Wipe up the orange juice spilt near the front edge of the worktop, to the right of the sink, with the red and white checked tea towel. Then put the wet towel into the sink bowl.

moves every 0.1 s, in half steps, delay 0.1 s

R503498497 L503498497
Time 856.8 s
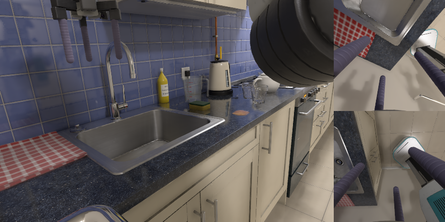C515 R581514389500600500600500498116e678441370 L453499386500600500600500498116e530407331

L494502499500494500500e498508520
L480512501500488500500e497516541
L464522504500478500500e487522550
L451528507500470500500e470524548
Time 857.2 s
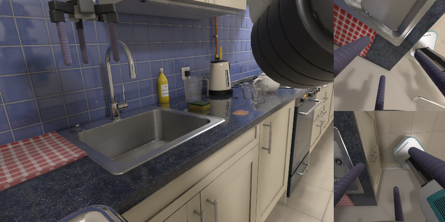C515 R582514389500600500600500498116e678441370 L449501386500600500600500505116e529408335

L443534506501466502500e457528546
L440536506501464502500
L440536506501464502500
R503498497 L441538507501464502500
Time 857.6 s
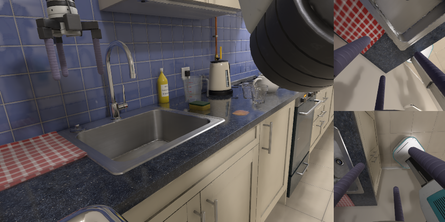C515 R581514389500600500600500498116e678441370 L436510388500600500595500531116e521414344

L443542506501464502500
L445544506501462502500
L447546508501462502500
L448548506500464500500
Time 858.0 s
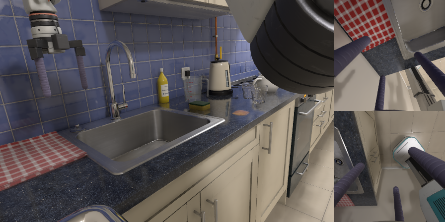C515 R581514389500600500600500498116e678441370 L423520390500600500582500557116e509422351

L451550504500464500500
L454552504500464503500
L455554506500464503500
L458556506501464502500
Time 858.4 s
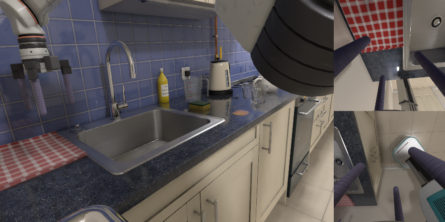C515 R581514389500600500600500498116e678441370 L412532392500600499563500577116e499432357

L461560503501462502500
L464560504501464502500
L468558503501466502500
L473554502501470502500
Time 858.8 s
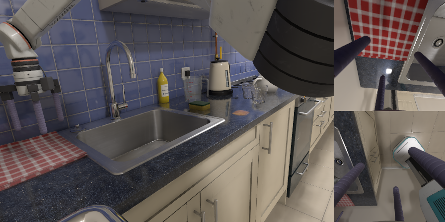C515 R581514389500600500600500498116e678441370 L403546393501600499539500592116e489443362

L480544501501480502500
L487532500
L493518498
hold
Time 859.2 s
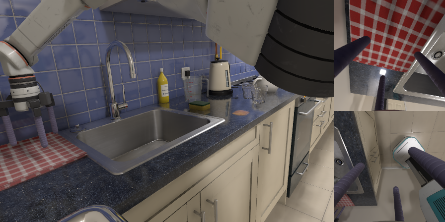C515 R581514389500600500600500498116e678441370 L398555394500600499527500596116e484451363

hold
hold
L502496499
L502500499
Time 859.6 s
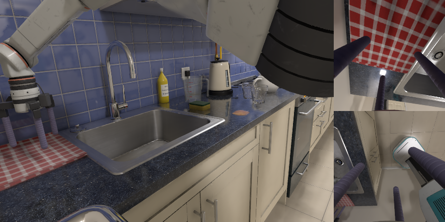C515 R581514389500600500600500498116e678441370 L398556394500600500527500596116e483452363

L502516499
L503530497e495526512
L503540497e493532514
L502544499e490532510
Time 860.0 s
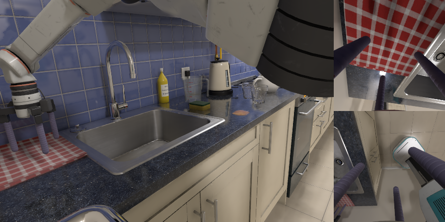C515 R581514389500600500600500498116e678441370 L398560394500600500527500596116e483454364

L500538497
L503528497
L503518497
L503510497
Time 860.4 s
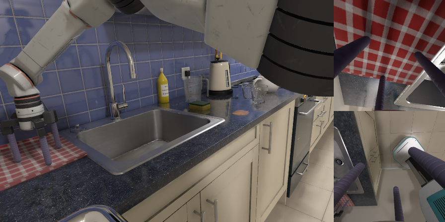C515 R581514389500600500600500498116e678441370 L398569394500600500527500596116e481459366

hold
hold
hold
hold
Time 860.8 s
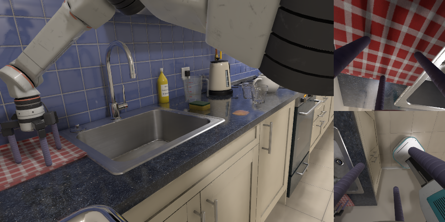C515 R582514389500600500600500498116e678441370 L398570394500600500528500596116e481460366

L502504496500500500490
L503506495500500500490
L503506495500498500490
L503506495500498500490
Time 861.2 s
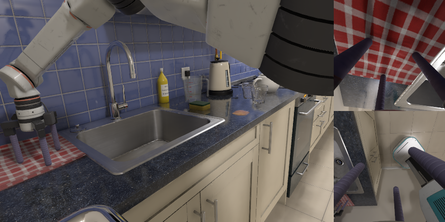C515 R582514389500600500600500498116e678441370 L398570394500600500528500596106e481460366

L505506493500500500490
L505506493500500500490
L506506495500500500490
L505506493500500500490
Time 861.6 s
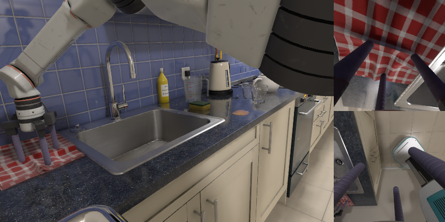C515 R582514389500600500600500498116e678441370 L398570394500600500527500596091e481459366

L503506495500500500490
L505506493500500500490
L503506495500500500490
L503506495500500500490
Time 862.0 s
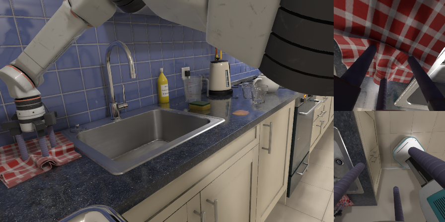C515 R581514389500600500600500498116e678441370 L399570393500600500527500596072e481459366

L502506496500500500490
L502506496500500500490
L503506497500500500490
L503506497500500500490
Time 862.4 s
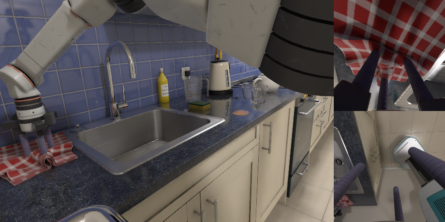C515 R582514389500600500600500498116e678441370 L399570393500600500528500596053e481459366

L502506496500500500490
L502506496500500500490
L502506496500498500490
L502506496500498500490
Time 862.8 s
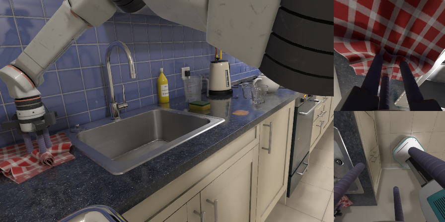C515 R582514389500600500600500498116e678441370 L399570393500600500528500596035e481459366

L502506496500500500490
L502506496500500500490
L502506496500500500490
L503506497499500498490
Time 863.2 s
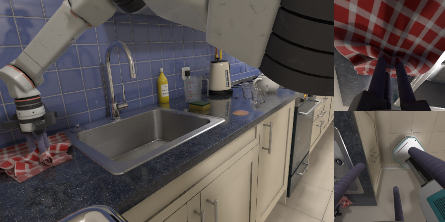C515 R582514389500600500600500498116e678441370 L399570393499600500527500596024e481459366

L503506497499500498490
L502506496500500500490
L503506495500500500490
L503506495500500500490
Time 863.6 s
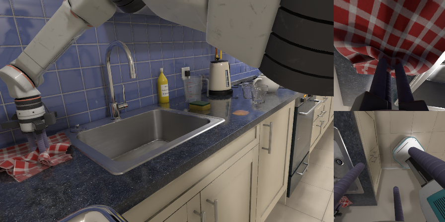C515 R582514389500600500600500498116e678441370 L399570393500600500527500596020e481459366

L503508495500500500491
L502508496500500500491
L502508496499500498491
hold
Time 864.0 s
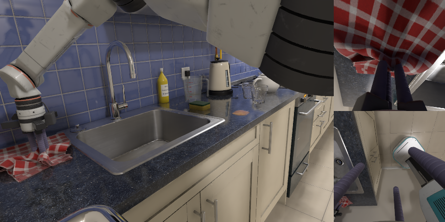C515 R582514389500600500600500498116e678441370 L399569393499600500528500596017e481459366

hold
hold
hold
L505494493
